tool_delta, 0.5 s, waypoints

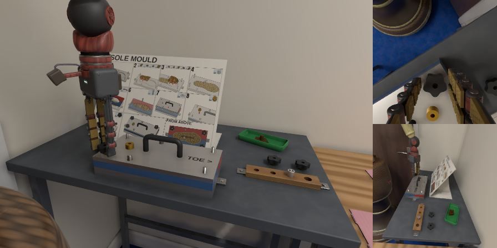R -186 240 491, 0 100 0, -69 0 72, 44. Camera 320, 1 35 94, 100 -3 0

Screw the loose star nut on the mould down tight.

R499500500500500377500
